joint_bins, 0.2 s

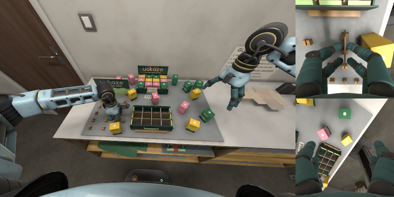R joints 102 67 -84 110 -80 104 14, 434 -291 293, 0 0 -100, -87 -50 0, 112, tips 19 -66 131, 19 66 131, -19 66 131, -19 -66 131. L joints 82 55 -100 113 -101 77 -120, 422 206 81, 0 1 -100, -100 -1 0, 9, tips 19 12 131, 19 -13 130, -19 -11 131, -19 13 131. Torso joints 719. Base. Head 3 50. Camera 131 4 614, 64 3 -77, 5 -100 0

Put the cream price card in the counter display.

128 128 128 128 128 128 128 255 128 128 128 128 128 128 128 128 128 128 128 128 128 128 128 128 128 128 128 5 128 126 128 128 130 128 128 130 128 128 126 128 128 128 128 128 128 128
